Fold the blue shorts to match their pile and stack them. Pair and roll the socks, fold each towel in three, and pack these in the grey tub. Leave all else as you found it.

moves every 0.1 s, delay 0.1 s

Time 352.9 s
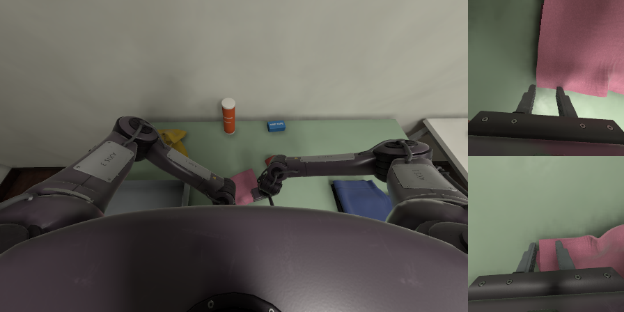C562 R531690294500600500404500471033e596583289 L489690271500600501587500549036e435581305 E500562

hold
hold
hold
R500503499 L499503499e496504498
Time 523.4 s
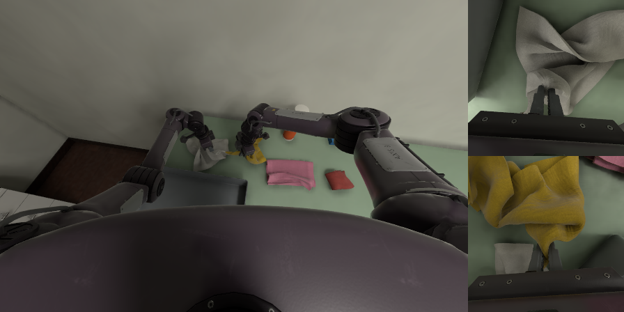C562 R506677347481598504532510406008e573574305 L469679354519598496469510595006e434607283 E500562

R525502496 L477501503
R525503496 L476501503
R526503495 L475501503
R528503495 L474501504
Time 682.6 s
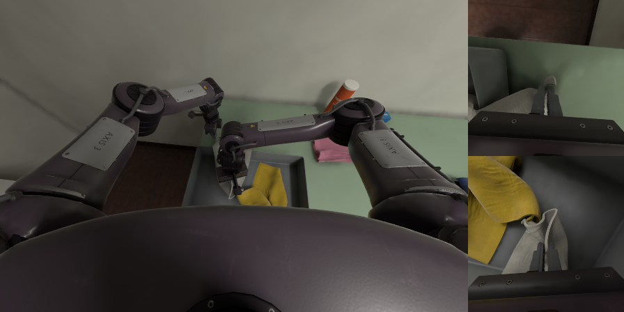C562 R494660304497600499404497472005e565569309 L473669368500600495513505599004e444562311 E500562

R482491490e480486506 L497485500
R480492489e479491504 L496485501
R478493489499500500500 L495485501
R478494490 L495487500
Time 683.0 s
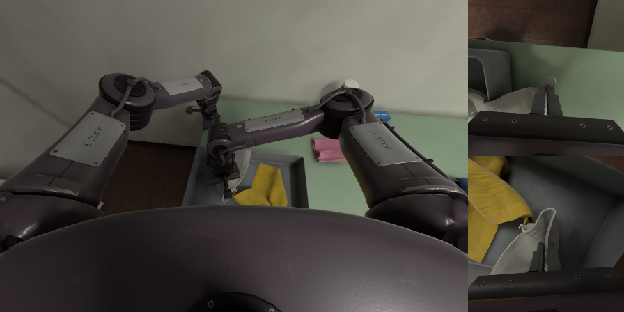C562 R486657300497600499404497471005e555565310 L471663369500600495513505599004e442558312 E500562

R479496493 L496489501
R480498495 L497493499
R480501498 L497498499
R481505499 L497503499
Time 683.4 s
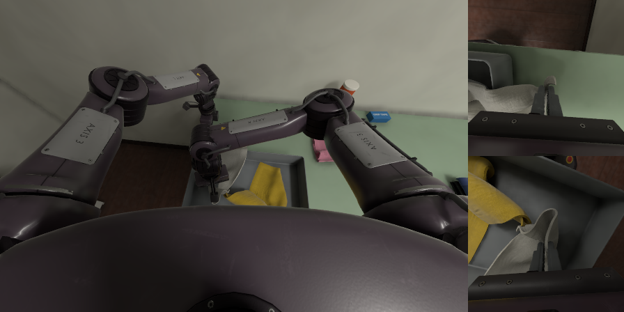C562 R476655297497600498404497471005e546566310 L470659370500600495513505599004e440556312 E500562

R482510500 L497508498
R482514500 L498511497
R483517500 L498514497
R485518501 L498514498
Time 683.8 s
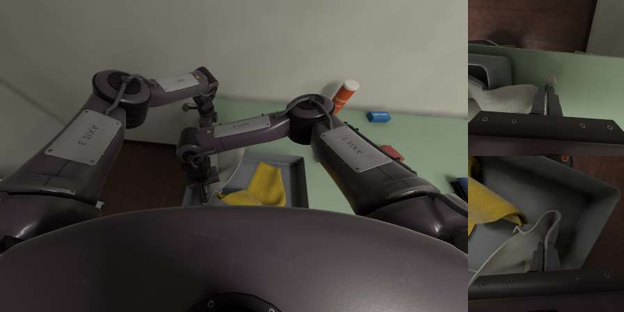C562 R468661298497600498404497472005e537570307 L468663370500600495513505599004e442559312 E500562

R488518501 L500515497
R491518502 L501516497
R494519504 L500518496
R495518507 L500518496
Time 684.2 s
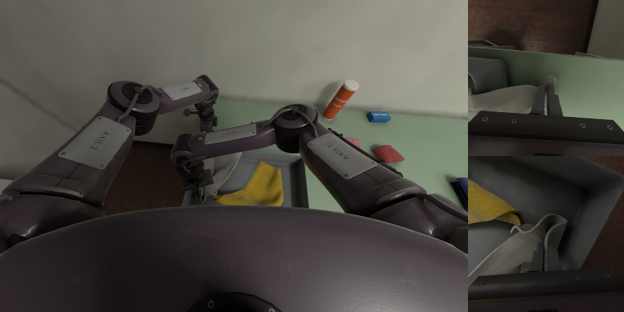C562 R463669299497600498404497471005e532574304 L468671370500600495513505599004e446565311 E500562

R497515506e496511494 L500515496
R499510504e499510495 L501511496
R501505502501500501500e501506498
hold
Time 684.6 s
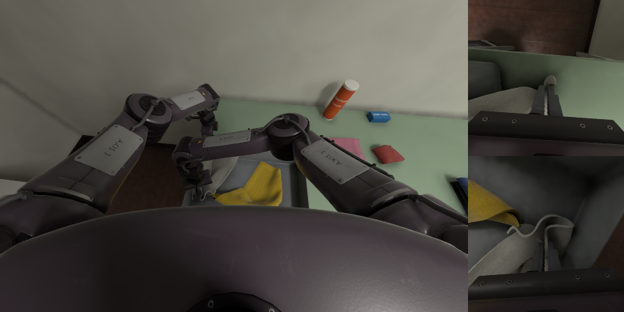C562 R461675302497600498404497471005e531577302 L468677369500600495513505599004e449570309 E500562

L500499497
hold
hold
R501501499
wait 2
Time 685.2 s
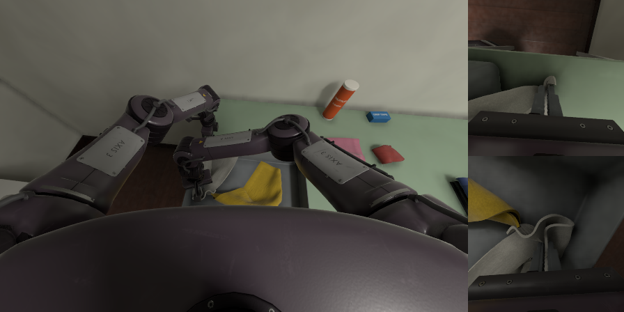C562 R461675302497600499404497471005e531577302 L468677369500600495513505599004e449570309 E500562

hold
R501499499
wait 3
R501499499
hold
